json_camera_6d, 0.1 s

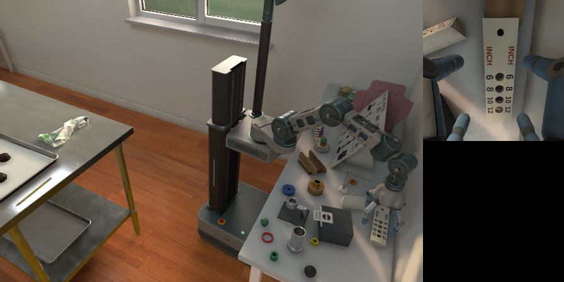R 656 294 1187, 2 82 57, 27 54 -79, 119, tips 0 -69 157, 69 0 158, 0 69 158, -69 0 158. Base. Camera 1017, 0 -80 -61
{"arm": {"position": [0.656, 0.294, 1.187], "rotation": [0.961, -0.176, 0.211, 0.274, 0.545, -0.793], "gripper": 0.119, "thumb": [0.000, -0.069, 0.157], "index": [0.069, 0.000, 0.158], "middle": [0.000, 0.069, 0.158], "ring": [-0.069, 0.000, 0.158]}, "base": [0.000, 0.000, 0.000]}

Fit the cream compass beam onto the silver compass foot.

{"arm": {"position": [0.657, 0.311, 1.197], "rotation": [0.961, -0.157, 0.226, 0.275, 0.580, -0.767], "gripper": 0.120, "thumb": [0.000, -0.070, 0.157], "index": [0.069, 0.000, 0.158], "middle": [0.000, 0.069, 0.158], "ring": [-0.069, 0.000, 0.158]}, "base": [0.000, 0.000, 0.000]}
